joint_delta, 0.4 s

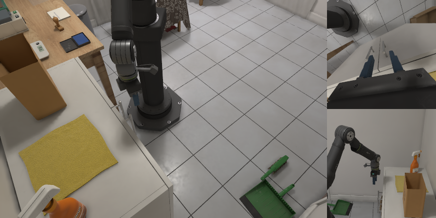R joints -9 44 85 0 51 -116, 577 87 845, 0 0 -100, 82 57 0, 45. Camera 1087 315 1490, -59 -13 -80, -16 99 -4

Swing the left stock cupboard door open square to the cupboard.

R528574472501452372500
